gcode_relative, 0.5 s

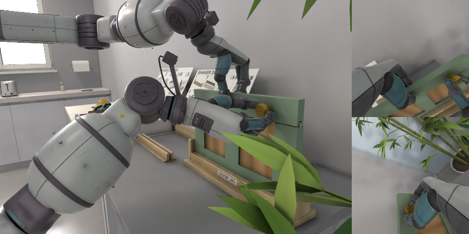R 743 -372 240, 100 3 2, 4 -86 -51, 13, tips 20 32 153, 24 77 154, 9 55 79. L 782 -237 257, 3 -3 -100, -100 0 -3, 14, tips 22 -39 153, 29 -74 155, 6 -74 154. Base. Camera 347 -731 342, 45 87 -21, 88 -47 -4

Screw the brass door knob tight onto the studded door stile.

T1 G91 G1 X0.3 Y2.2 Z-1.4 A56.2 B1.3 C1.4 S0.0
T2 G91 G1 X0.0 Y0.0 Z0.0 A0.0 B0.0 C0.0 S0.2
